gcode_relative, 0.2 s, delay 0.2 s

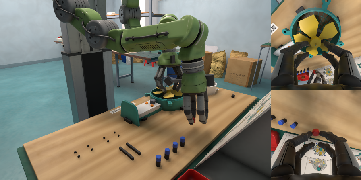R 638 -31 76, 19 7 -98, -35 94 0, 17, tips 18 -16 147, 18 17 147, -18 13 145, -18 -11 145. L 443 79 91, 18 -11 -98, 54 84 0, 41, tips 19 28 147, 18 -28 147, -18 -27 146, -18 28 146. Base. Camera 853 -475 351, -70 61 -37, 67 75 -2

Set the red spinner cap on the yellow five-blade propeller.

T1 G91 G1 X-12.5 Y9.2 Z8.7 A0.5 B0.1 C2.0 S1.7
T2 G91 G1 X0.0 Y0.0 Z0.0 A0.0 B0.0 C0.0 S40.6
